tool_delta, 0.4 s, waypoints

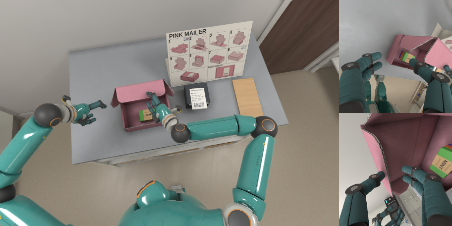R -77 788 319, -53 43 73, 9 89 -45, 36, tips 0 -31 146, 12 22 146, -12 23 146. L -293 766 254, 28 90 34, 75 -43 51, 58, tips 0 38 145, 12 -37 147, -12 -37 146. Base. Camera 1852, 1 95 31, 100 -1 0

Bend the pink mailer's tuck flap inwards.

R499496496495499501515t500493500i500508500m500507500 L507507503500497498499t500500500i500500500m500500500 B500500500
